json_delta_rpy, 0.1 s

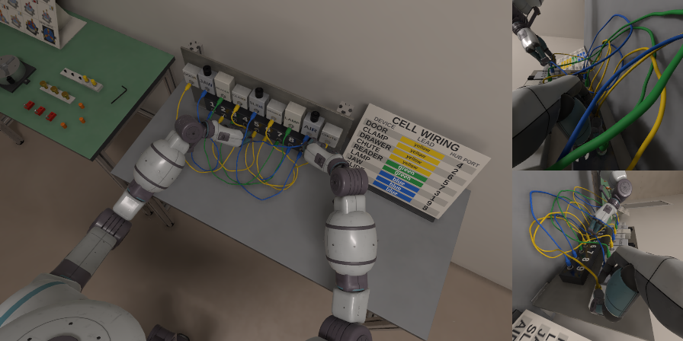R 926 -171 211, 79 0 -62, 0 100 0, 6, tips 24 40 133, 26 77 135, 9 55 92. L 925 154 81, 79 -2 -61, 1 100 -2, 1, tips 24 -42 133, 27 -72 136, 9 -54 92. Base. Camera 300 -236 1279, 37 20 -91, 46 -89 0

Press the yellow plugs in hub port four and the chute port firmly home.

{"left": {"position": {"x": 0.9, "y": -0.3, "z": -0.8}, "grip": 0.00, "thumb": {"thumb_x": 0.1, "thumb_y": -5.5, "thumb_z": -1.8}, "index": {"index_x": 0.0, "index_y": 3.5, "index_z": -1.8}, "middle": {"middle_x": 0.0, "middle_y": 0.0, "middle_z": -1.1}}}
